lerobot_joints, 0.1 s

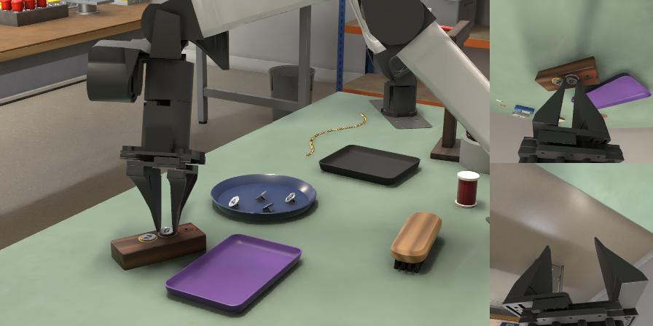R joints 0 26 74 81 89 3, 398 -294 119, -1 2 -100, 5 100 2, 75. L joints 10 44 62 71 111 87, 522 241 36, 11 34 -93, -97 22 -3, 17. Camera 535 1170 448, -11 -93 -34, -99 12 -1
{"right_j1.pos": 0.0, "right_j2.pos": 25.5, "right_j3.pos": 73.9, "right_j4.pos": 81.3, "right_j5.pos": 88.6, "right_j6.pos": 2.7, "right_grip.pos": 100, "left_j1.pos": 9.7, "left_j2.pos": 43.9, "left_j3.pos": 62.4, "left_j4.pos": 70.8, "left_j5.pos": 111.0, "left_j6.pos": 86.6, "left_grip.pos": 23}

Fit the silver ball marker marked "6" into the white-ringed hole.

{"right_j1.pos": 0.0, "right_j2.pos": 25.5, "right_j3.pos": 73.9, "right_j4.pos": 81.3, "right_j5.pos": 88.6, "right_j6.pos": 2.7, "right_grip.pos": 100, "left_j1.pos": 10.4, "left_j2.pos": 43.6, "left_j3.pos": 63.0, "left_j4.pos": 70.4, "left_j5.pos": 112.6, "left_j6.pos": 87.3, "left_grip.pos": 10}
